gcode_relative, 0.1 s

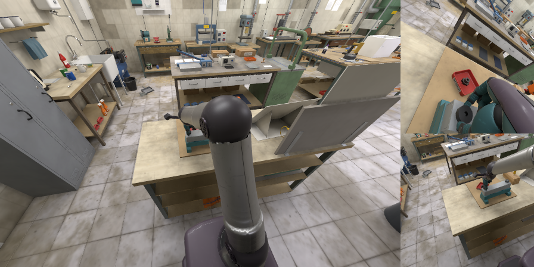R 622 95 151, -1 2 -100, 97 -25 -2, 14, tips 14 26 124, 15 66 125, 7 45 62, -10 43 56, -22 42 51. Base. Camera 23 139 709, 71 -14 -69, -19 -98 0

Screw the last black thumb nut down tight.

G91 G1 X0.1 Y-0.4 Z0.3 A0.3 B0.1 C-12.2 S0.0
